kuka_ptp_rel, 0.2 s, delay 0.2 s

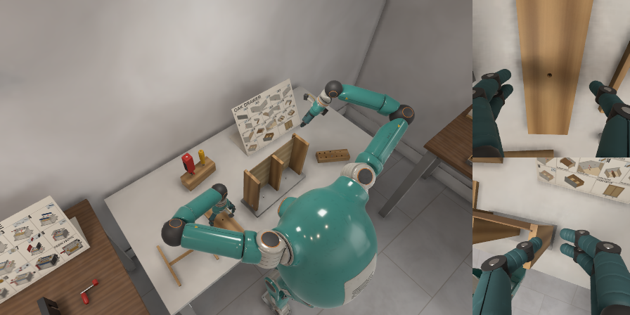R joints 139 107 -103 117 -65 78 -70, 421 -326 338, 28 23 -93, 33 -94 -13, 24, tips 0 -21 146, 12 20 146, -12 20 146. L joints 98 71 -97 123 84 -66 -13, 389 209 54, -1 1 -100, -5 100 1, 107, tips 0 62 146, 12 -62 147, -12 -62 148. Torso joints 451. Base. Camera -181 536 1403, 48 -36 -80, -61 -79 -2

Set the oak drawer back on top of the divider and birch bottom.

R: PTP_REL {A1 -0.02, A2 -0.09, A3 -0.02, A4 -0.06, A5 0.00, A6 -0.03, A7 0.02}
R: GRIP(24.1)
L: PTP_REL {A1 -1.22, A2 -0.82, A3 -0.37, A4 -0.87, A5 -1.31, A6 0.78, A7 0.21}
L: GRIP(106.9)
L: SET_thumb({thumb_x 0.0, thumb_y 16.5, thumb_z -1.8})
L: SET_index({index_x 0.0, index_y -12.3, index_z -1.6})
L: SET_middle({middle_x 0.0, middle_y -10.7, middle_z -1.9})
